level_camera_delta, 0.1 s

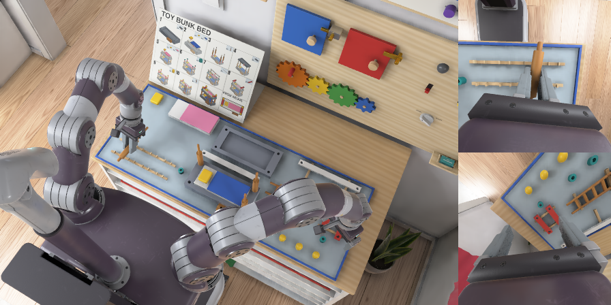R 316 1319 365, 0 100 0, -53 0 85, 94. L -360 1419 699, -18 92 -34, -80 6 59, 19. Base. Camera 2188, -1 90 43, 100 1 0

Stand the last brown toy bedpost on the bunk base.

R500500500 L539483476513517484490 B500500500
